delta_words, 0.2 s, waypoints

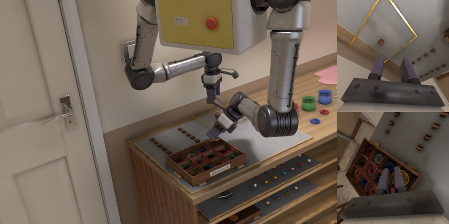R 90 778 1383, -71 70 -3, 24 28 93, 13. L 127 715 1637, 0 100 0, -45 0 -89, 40. Base. Camera 864, -5 43 90, 99 11 0

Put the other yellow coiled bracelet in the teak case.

R right 2 down 22 tipaway 0 close 5 L right 0 B500500500
